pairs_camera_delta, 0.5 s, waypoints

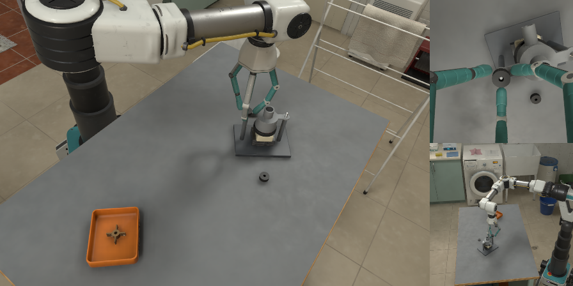R 81 -81 844, -7 65 76, 69 58 -43, 30, tips 0 -21 200, 18 11 199, -19 11 199. Base. Camera 706, 7 -64 -76

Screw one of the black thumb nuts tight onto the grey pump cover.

position x=+0 y=-1 z=+0 rotation rx=+0.1 ry=-0.9 rz=-1.0 grip=-10 thumb thumb_x=+0 thumb_y=+6 thumb_z=+0 index index_x=-4 index_y=-2 index_z=+0 middle middle_x=+4 middle_y=-2 middle_z=+0 | base forward=+0 left=+0 turn_left=+0.0
